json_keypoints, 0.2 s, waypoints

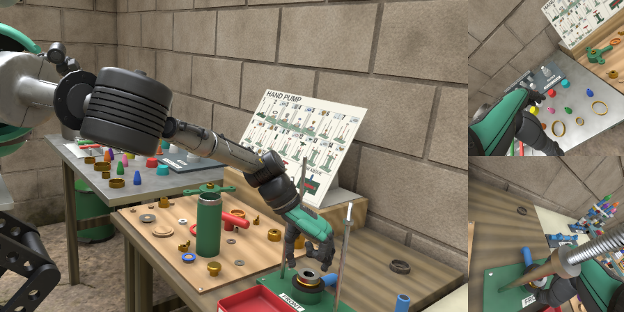R 541 -483 80, 0 -2 -100, 73 -69 1, 32, tips 15 15 124, 15 79 125, 6 43 74, -10 41 65, -22 40 58. L 384 349 242, 0 0 -100, -100 0 0, 96, tips 15 12 123, 21 -106 124, 4 -106 125, -12 -107 122, -28 -104 102. Camera -24 -956 501, 58 77 -27, 81 -59 6
{"right": {"points": [541.0, -481.4, 199.6, 521.8, -465.5, 79.4, 559.2, -501.0, 79.8], "thumb": [15.3, 14.5, 124.4], "index": [15.2, 78.8, 125.4], "middle": [6.4, 43.3, 73.8], "ring": [-9.8, 40.6, 65.0], "little": [-21.6, 39.6, 58.1]}, "left": {"points": [384.0, 348.7, 361.5, 325.9, 348.6, 241.6, 441.9, 348.7, 241.5], "thumb": [15.1, 12.0, 123.1], "index": [21.1, -105.7, 124.2], "middle": [4.0, -106.2, 125.3], "ring": [-12.5, -106.9, 121.5], "little": [-28.1, -104.4, 102.2]}}

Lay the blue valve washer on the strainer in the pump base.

{"right": {"points": [537.9, -477.7, 206.1, 518.3, -461.8, 86.0, 555.5, -497.3, 86.2], "index": [15.2, 79.0, 125.4], "middle": [6.4, 43.7, 73.2], "ring": [-9.8, 40.5, 65.1], "little": [-21.5, 39.7, 58.3]}, "left": {"points": [384.1, 348.7, 361.3, 326.0, 348.6, 241.4, 442.0, 348.8, 241.3]}}
